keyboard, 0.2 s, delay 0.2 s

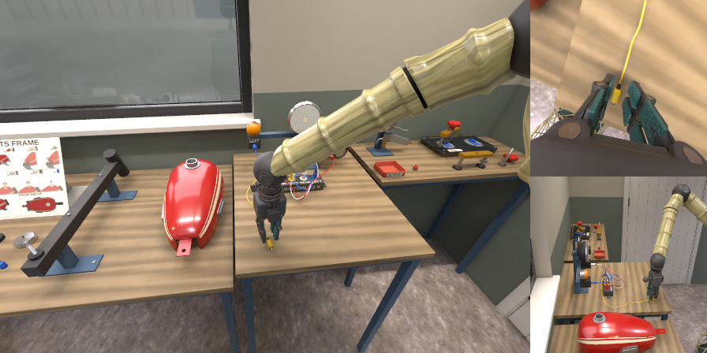R 10 544 488, -2 100 3, 96 1 28, 26. Camera 591, 0 57 82, 100 0 0

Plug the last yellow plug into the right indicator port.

> a1 f9 x1
